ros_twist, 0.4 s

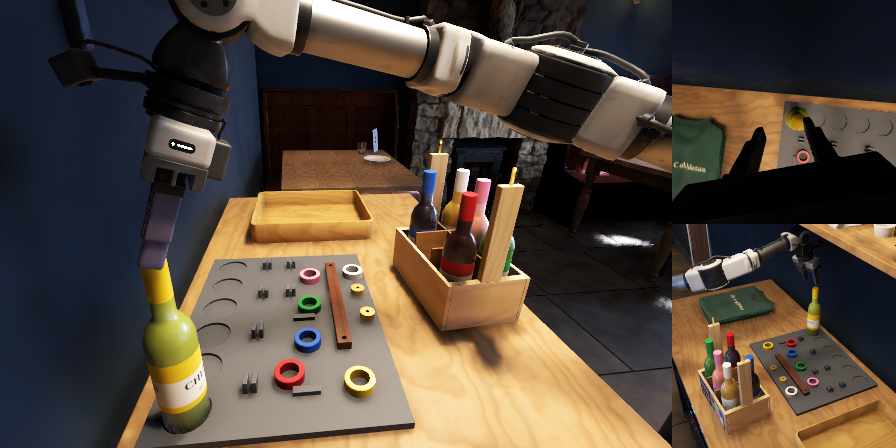R 933 -188 276, 34 9 -93, 27 -96 0, 52. Base. Camera 813 135 427, -17 -90 -40, -98 18 2

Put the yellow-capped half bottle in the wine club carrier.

twist: {linear: {x: 0.020, y: -0.033, z: -0.003}, angular: {x: 0.02, y: -0.03, z: -0.17}}
gripper: {position: 0.052}
cmd_vel: {linear: {x: 0.000, y: 0.000}, angular: {z: 0.000}}
